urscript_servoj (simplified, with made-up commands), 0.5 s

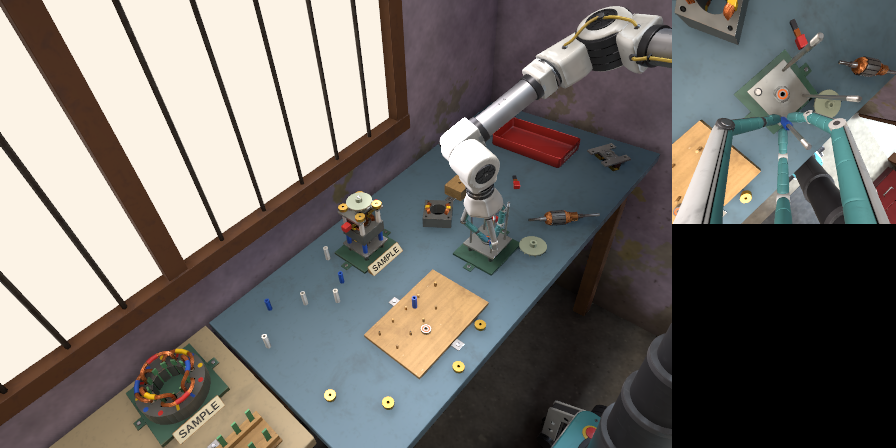R joints 83 21 -113 87 -101 80 49, 467 -82 88, -2 -27 -96, -93 -35 11, 15, tips 0 -13 200, 12 5 201, -14 6 201. Torso joints 499. Base. Camera 5 688 1004, 61 -42 -68, -67 -73 -15
servoj([1.4462, 0.3641, -1.9643, 1.5180, -1.7588, 1.3898, 0.8559])
rq_move(233)
set_thumb([0.000, -0.013, 0.200])
set_index([0.012, 0.005, 0.201])
set_middle([-0.014, 0.006, 0.201])
set_torso([0.499])
set_base([0.000, 0.000, 0.0000])

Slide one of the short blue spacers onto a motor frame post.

servoj([1.5321, 0.2690, -1.8817, 1.4867, -1.6366, 1.4570, 0.9016])
rq_move(211)
set_thumb([0.000, -0.021, 0.200])
set_index([0.018, 0.013, 0.198])
set_middle([-0.018, 0.010, 0.200])
set_base([0.000, 0.000, -0.0002])
